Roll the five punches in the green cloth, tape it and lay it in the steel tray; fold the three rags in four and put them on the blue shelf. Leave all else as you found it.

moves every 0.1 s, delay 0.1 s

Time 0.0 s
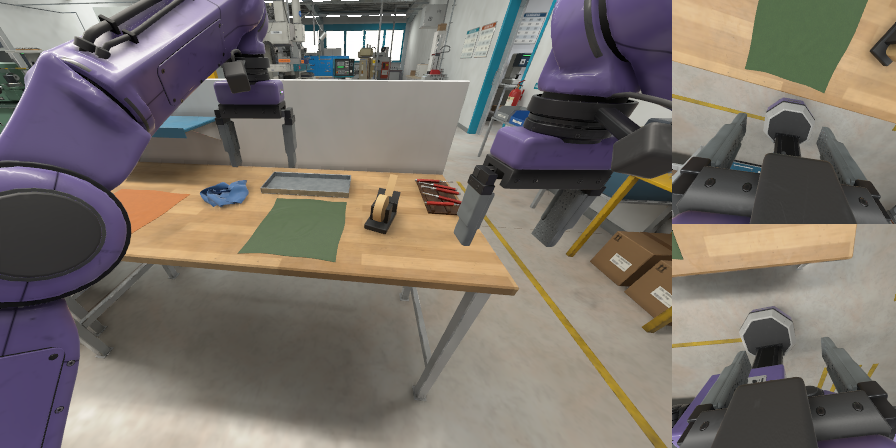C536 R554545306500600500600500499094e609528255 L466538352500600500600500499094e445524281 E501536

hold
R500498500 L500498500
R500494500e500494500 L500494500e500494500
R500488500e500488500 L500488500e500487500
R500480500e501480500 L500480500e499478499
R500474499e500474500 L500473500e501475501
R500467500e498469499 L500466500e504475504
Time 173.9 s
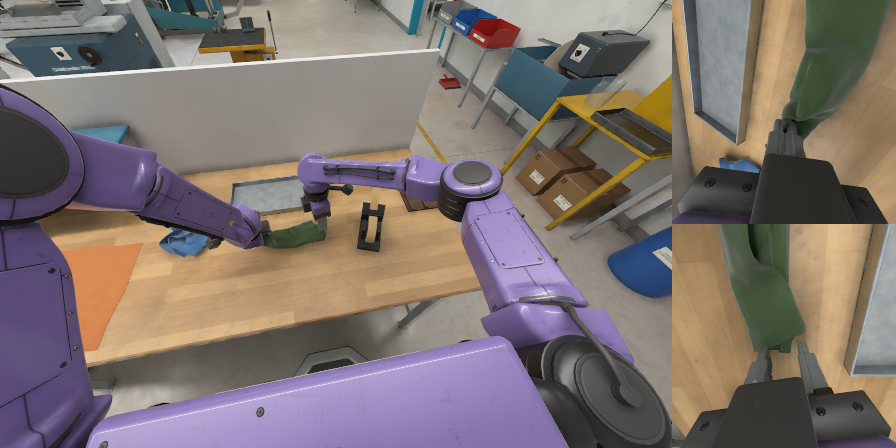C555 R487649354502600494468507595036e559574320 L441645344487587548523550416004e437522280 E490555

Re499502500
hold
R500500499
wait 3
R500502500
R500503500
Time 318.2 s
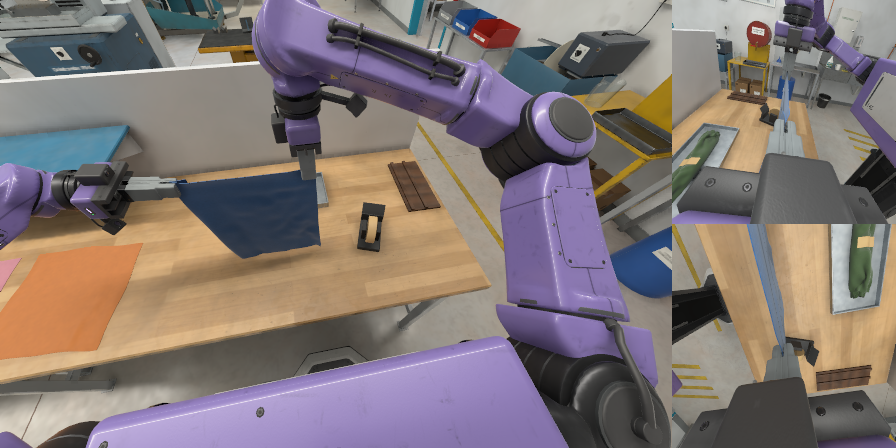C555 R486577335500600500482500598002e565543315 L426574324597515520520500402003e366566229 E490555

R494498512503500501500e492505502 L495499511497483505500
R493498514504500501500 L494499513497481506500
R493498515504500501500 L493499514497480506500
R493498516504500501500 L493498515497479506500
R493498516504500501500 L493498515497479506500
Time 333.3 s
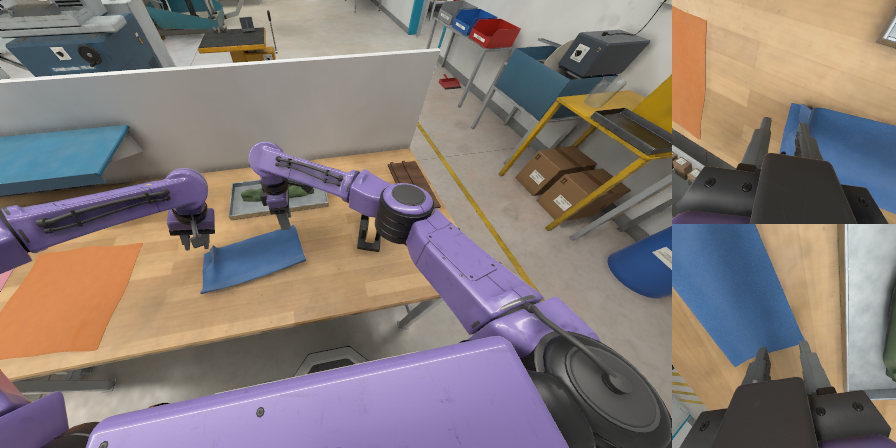C555 R461639349503599487497513599040e532580314 L400635327469595491590532528034e379554264 E490555

R492493488502526499500e506497503 L486481492501502493500
R491494488503526499500 L485481492501502493500
R491495488503526499500 L486482491501503493500
R490496487503526499500 L486483490502503493500
R489497486502526499500 L486483489502503493500
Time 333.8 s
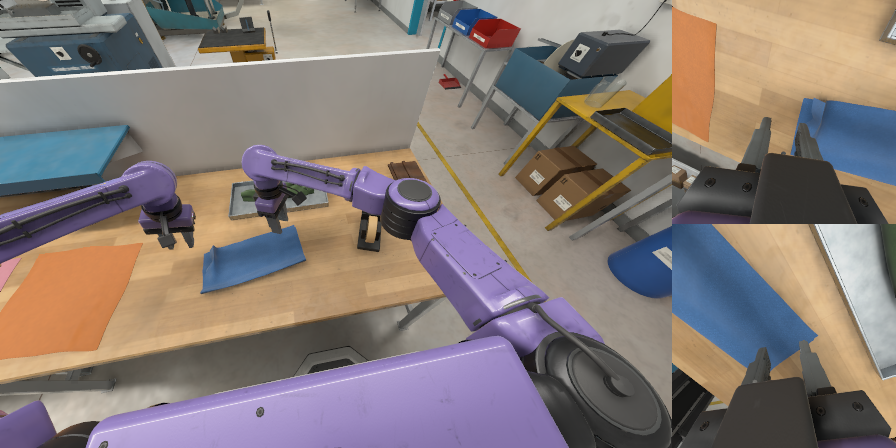C555 R457637344500600490529509595040e534578315 L395629324478597493594523526034e373555253 E490555

R487499486502526499500 L484483488502504493500
R486501485502526498500e493498497 L483483486501507493500
R484503484502525499500 L482482484500510493500
R482505483503525499500 L480482482500512493500
R480508482503526499500 L479482480500514494500
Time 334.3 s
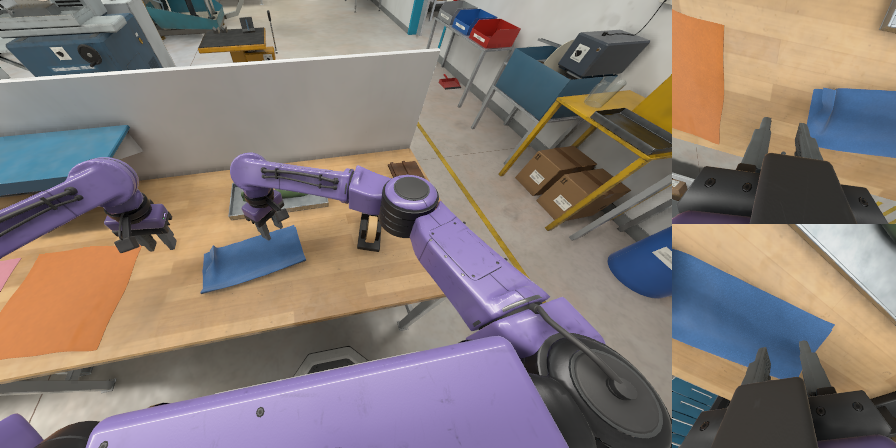C555 R452638339499600494560506580040e531577314 L389622318487599497598514517034e369558241 E490555

R478510481503526499500 L479483478500515494500
R478512481503526499500 L478483477500515494500
R477513481503526499500 L478484476500515494500
R477514481503526499500e478503487 L478484476500515494500
R477514481502525499500e477506486 L479484477500515494500
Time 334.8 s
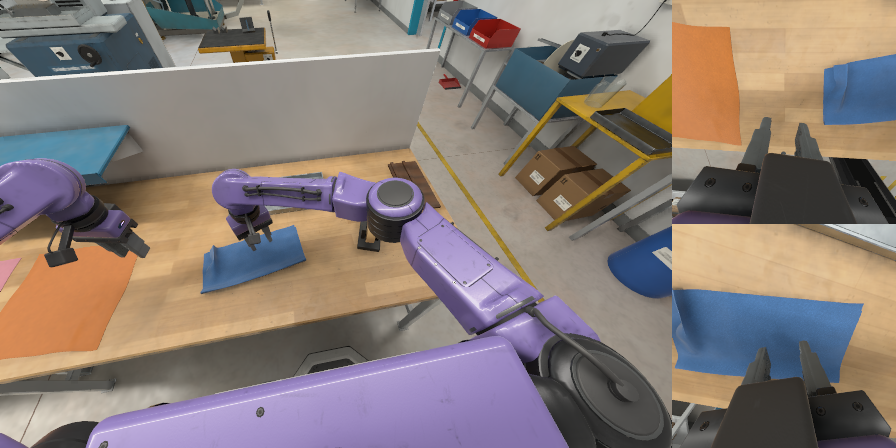C555 R442643331500600498586501551040e523576310 L379615308496600500600504494034e366565228 E490555

R481512484502521499500 L482486480500512495500
R485510487502517500500 L486489484500509497500
R491505493 L492493490500506498500
R495503497501506500500
R499501499500502500500
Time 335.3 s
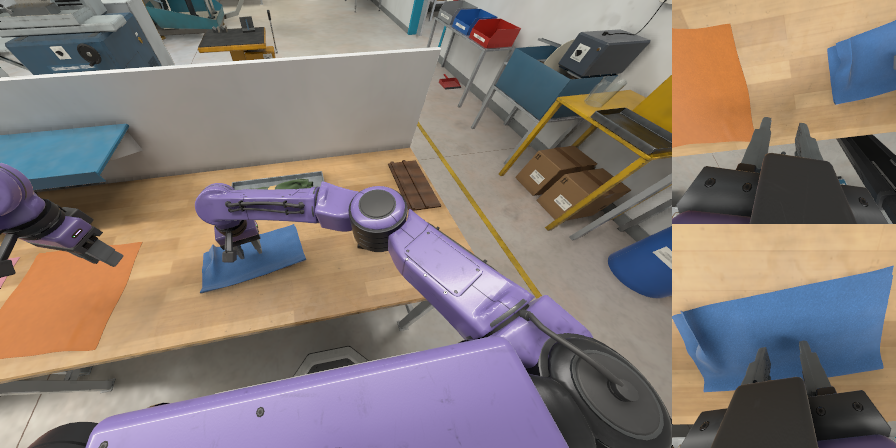C555 R437645327500600500594500534040e518576306 L375610303500600500599500484034e366569221 E490555

L500500500
hold
hold
R499505500 Le500494500
R499511500
R499517500
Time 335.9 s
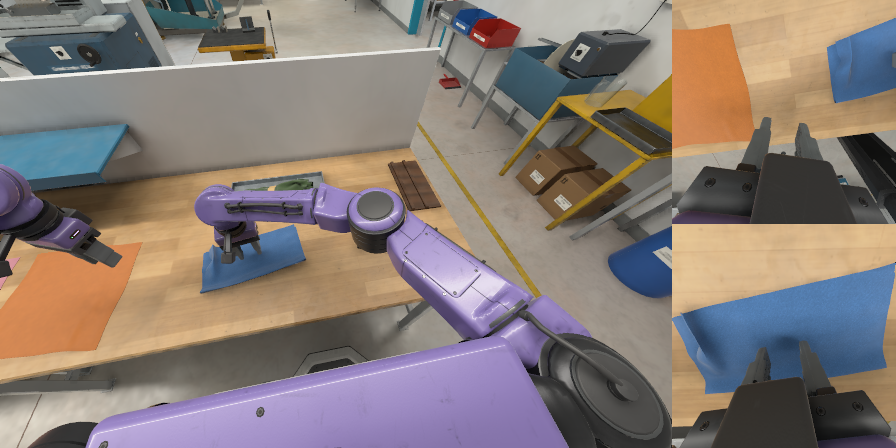C555 R437647326500600500594500535040e517578306 L375611303500600500599500484034e366569221 E490555

R499518501
R499514501
R499507501
hold
hold
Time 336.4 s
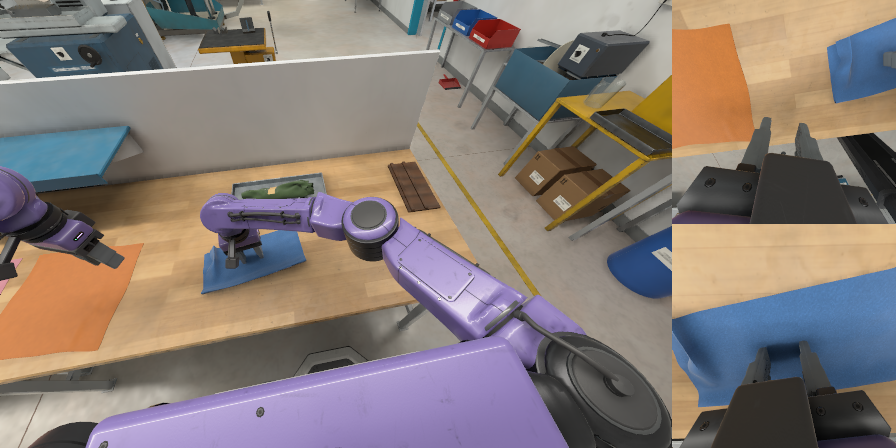C555 R437653327500600500594500534040e515580304 L375612303500600500599500484034e366569221 E490555

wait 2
R500502500
hold
R500503500
R500503500
R501504500
